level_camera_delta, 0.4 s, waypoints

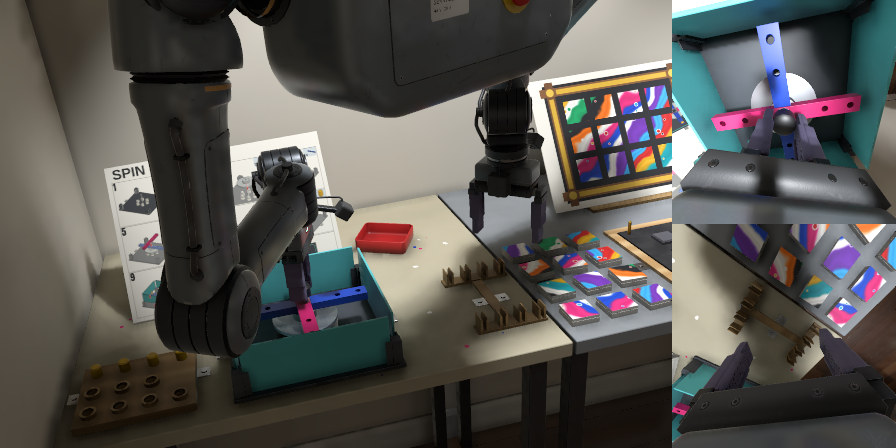R 238 515 1011, 0 100 0, 83 0 -55, 94. L -121 553 945, 0 100 0, -15 0 -99, 31. Base. Camera 645, -5 42 90, 99 11 0

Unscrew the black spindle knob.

R501500500 L501500501501400500470 B500500500
